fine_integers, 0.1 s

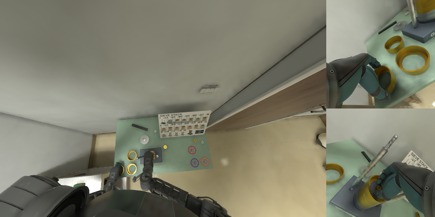R 147 108 926, 11 -4 -99, 94 33 9, 17, tips 14 30 124, 24 62 125, 6 63 126, -10 43 56. L -26 332 808, -2 7 -100, -94 -34 0, 75, tips 15 -2 125, 24 -92 126, 7 -92 125, -10 -43 56. Base. Head 14 69. Camera 214 14 1847, 35 9 -93, 25 -97 0
14681,10819,92572,17631,24662,450,1718,1367,3034,12400,2385,6230,12550,633,6274,12589,-988,4313,5563,-2604,33156,80832,-25312,17853,887,7519,1515,-190,12470,2382,-9199,12583,650,-9219,12495,-986,-4278,5583,0,0,0,2485,12000

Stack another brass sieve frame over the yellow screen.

14250,10707,95416,17632,24655,443,1805,1467,3045,12446,2383,6237,12549,633,6374,12589,-988,4163,5963,-2605,33155,81883,-25315,17855,893,6018,1581,-2044,12436,2346,-8308,12584,643,-8294,12467,-984,-4281,5575,-3,17,0,2483,12000
